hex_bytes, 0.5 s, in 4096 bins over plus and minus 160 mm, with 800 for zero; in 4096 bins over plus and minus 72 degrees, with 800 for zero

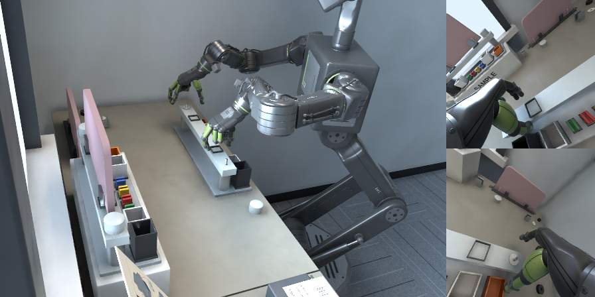R -64 740 1496, -1 100 -2, -99 -1 -14, 96, tips 15 -12 123, 23 101 126, 6 106 126, -10 40 66, -21 39 60. L 60 740 1202, 1 100 0, 93 -1 37, 58, tips 15 -10 125, 23 -83 126, 6 -83 126, -10 -40 66, -22 -39 59. Base. Camera 879, 5 53 85, 99 -10 0

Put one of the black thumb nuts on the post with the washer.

4B87EB92D8027F2A4C6C080093780D8026EF80E8006F97FD80080080080080080080080080080080080065E800800800800800800800800800800800800800800800800800800
